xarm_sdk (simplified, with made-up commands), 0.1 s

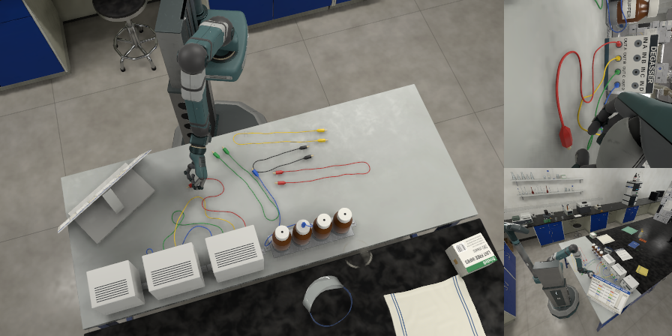R -24 -502 34, -57 -40 -72, 58 -81 0, 13, tips 18 27 107, 17 67 107, 6 43 74. Base. Camera 351 -1264 1943, -6 41 -91, 100 9 -3
arm.set_servo_cartesian([-23.7, -501.6, 34.3, -179.7, 43.9, 35.8])
arm.set_gripper_position(119)
arm.move_thumb(17.7, 26.9, 106.8)
arm.move_index(17.5, 67.5, 107.4)
arm.move_middle(6.3, 43.3, 74.0)
base.move(0.0, 0.0, 0.0)

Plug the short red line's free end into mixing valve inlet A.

arm.set_servo_cartesian([-22.9, -501.3, 27.2, -179.8, 44.0, 35.7])
arm.move_thumb(17.8, 26.8, 106.8)
arm.move_index(17.5, 67.4, 107.4)
arm.move_middle(6.3, 43.2, 74.2)
base.move(-0.1, 0.0, 0.0)
